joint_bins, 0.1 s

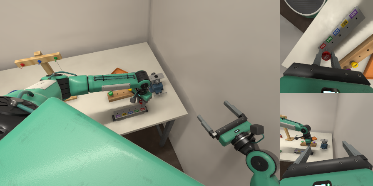R joints -4 21 -17 123 62 -39 128, 504 -70 341, 60 78 -16, 79 -57 23, 110. L joints 36 42 -63 91 52 -79 34, 534 270 93, 0 0 -100, 17 99 0, 29. Torso joints 872. Camera 115 38 853, 51 29 -81, 50 -86 0

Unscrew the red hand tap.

128 128 128 128 128 128 128 255 123 125 136 128 123 122 168 52 128
